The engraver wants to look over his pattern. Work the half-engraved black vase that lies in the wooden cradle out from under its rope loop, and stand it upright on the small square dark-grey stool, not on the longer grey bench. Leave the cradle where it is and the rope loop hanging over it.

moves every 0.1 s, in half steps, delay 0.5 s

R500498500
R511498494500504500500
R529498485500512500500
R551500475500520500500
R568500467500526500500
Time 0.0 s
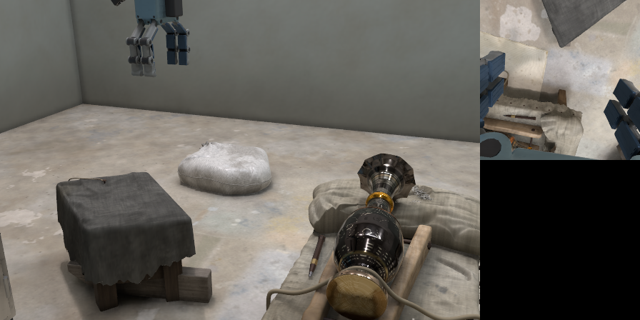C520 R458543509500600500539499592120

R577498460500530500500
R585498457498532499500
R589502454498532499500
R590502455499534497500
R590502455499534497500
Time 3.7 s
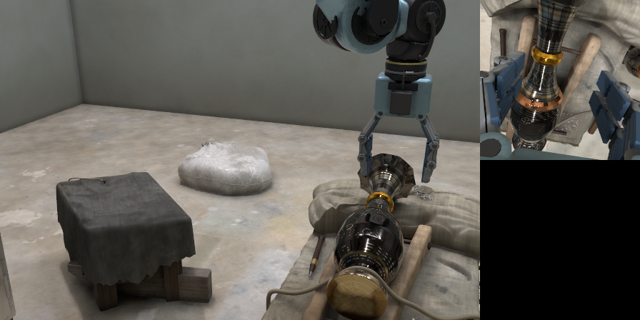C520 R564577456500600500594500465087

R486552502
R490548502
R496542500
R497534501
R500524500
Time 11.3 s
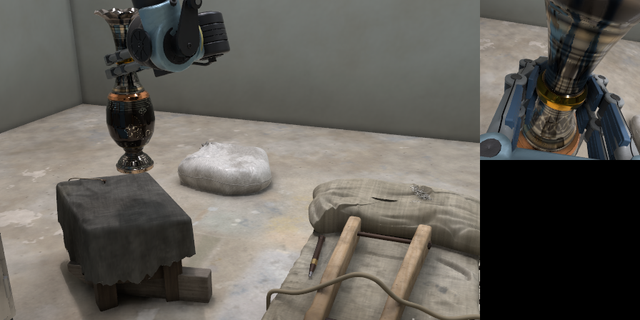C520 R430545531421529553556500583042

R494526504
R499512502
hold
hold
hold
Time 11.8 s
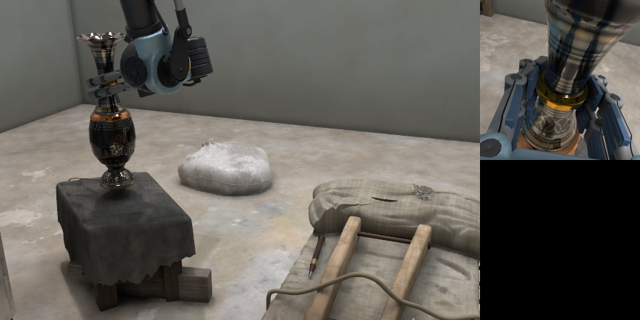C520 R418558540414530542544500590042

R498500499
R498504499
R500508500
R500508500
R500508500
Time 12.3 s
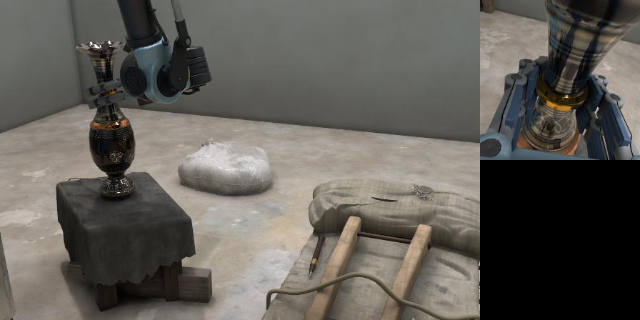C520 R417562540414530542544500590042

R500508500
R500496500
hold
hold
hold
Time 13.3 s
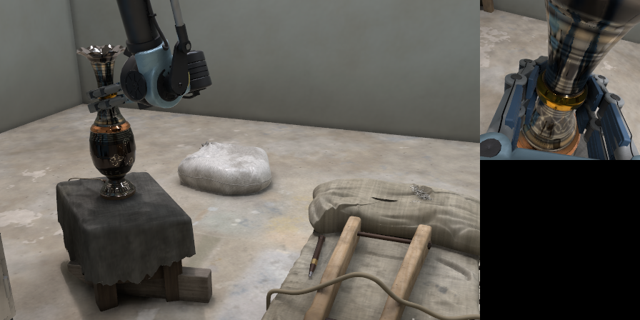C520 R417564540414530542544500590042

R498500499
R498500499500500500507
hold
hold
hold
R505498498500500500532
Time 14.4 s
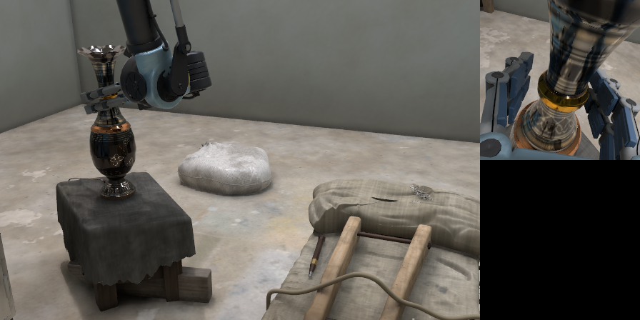C520 R417564540414530542544500590073

R573464465
R562468469
R545476479
R522486490
hold
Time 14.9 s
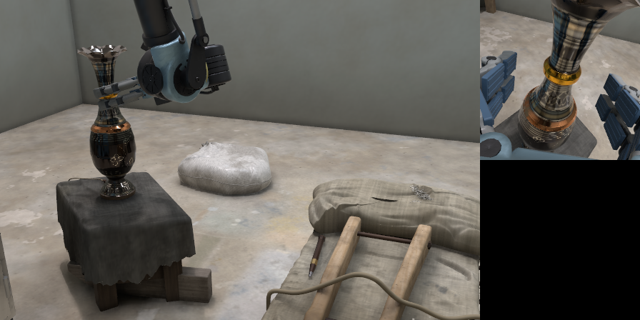C520 R429560534414530542544500590102

hold
R497500501
hold
hold
R497502501
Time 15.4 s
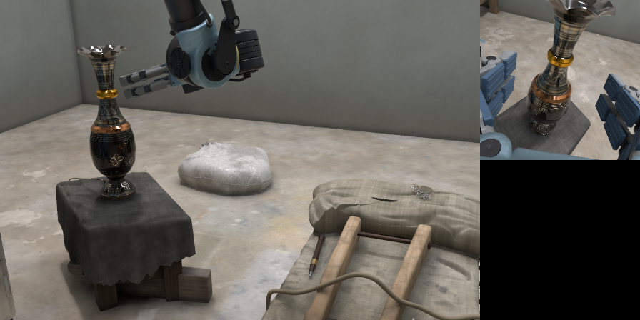C520 R444553527414530542544500590102

hold
hold
R500498500
hold
hold
hold
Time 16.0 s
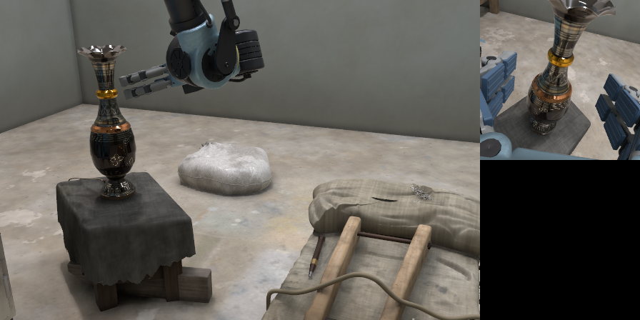C520 R444553527414530542544500590102

hold
hold
hold
hold
hold
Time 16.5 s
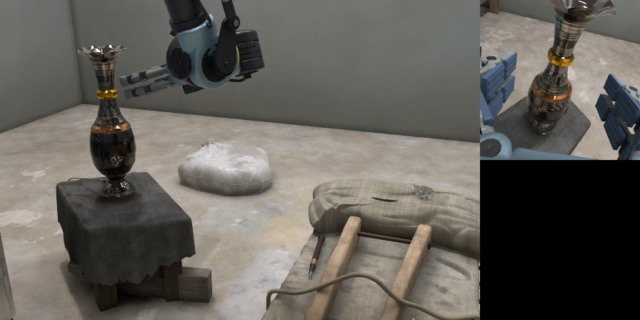C520 R444553527414530542544500590102

hold
hold
hold
hold
hold
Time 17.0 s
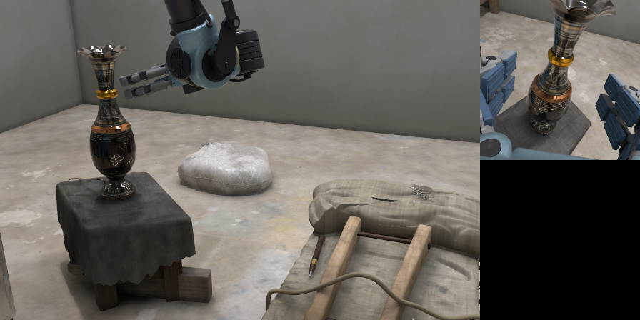C520 R444553527414530542544500590102

done
